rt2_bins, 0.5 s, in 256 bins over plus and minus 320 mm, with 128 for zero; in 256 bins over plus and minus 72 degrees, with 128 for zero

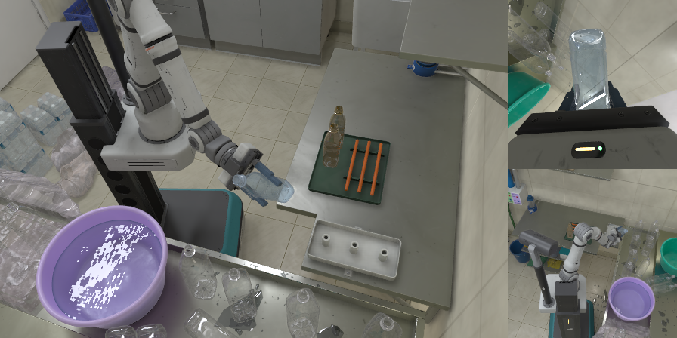R 459 -422 1097, 75 -64 -17, 56 47 68, 49. Camera 526 -988 1892, -10 62 -78, 99 7 -8

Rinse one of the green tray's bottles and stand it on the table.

0 186 165 135 102 141 167 149
